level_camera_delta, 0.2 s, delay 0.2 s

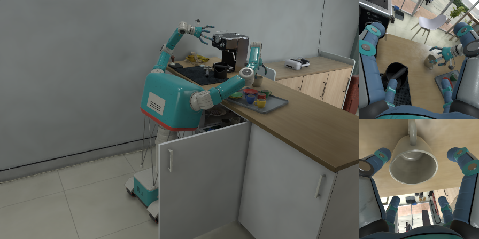R 584 665 2211, 22 95 24, 32 -30 90, 102, tips 0 -57 123, 58 0 123, 0 58 123, -58 0 123. L 239 439 2388, 96 24 12, 26 -95 -19, 120, tips 0 67 123, 66 0 123, 0 -66 123, -67 0 123. Base. Camera 1618, 1 43 90, 100 -3 0

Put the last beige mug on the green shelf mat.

R506519499496500503501t500500500i500500500m500500500r500500500 L500500500500500500501t500500500i500500500m500500500r500500500 B500500500
